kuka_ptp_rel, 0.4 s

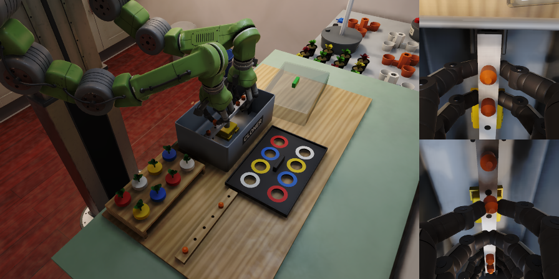R joints -37 5 44 62 147 132 -6, 431 151 124, -7 26 -96, -100 0 7, 7, tips 18 -9 144, 18 14 146, -18 4 145, -18 -4 145. L joints 14 -30 72 64 130 134 -65, 430 288 88, 0 0 -100, 100 -1 0, 13, tips 18 14 145, 18 -15 146, -18 -15 146, -18 14 145. Torso joints 803. Base. Camera 857 -464 774, -43 56 -71, 82 58 -3

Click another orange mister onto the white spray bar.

R: PTP_REL {A1 -0.12, A2 1.04, A3 -1.27, A4 -1.40, A5 -0.04, A6 -0.82, A7 0.32}
R: GRIP(0.1)
L: GRIP(0.0)
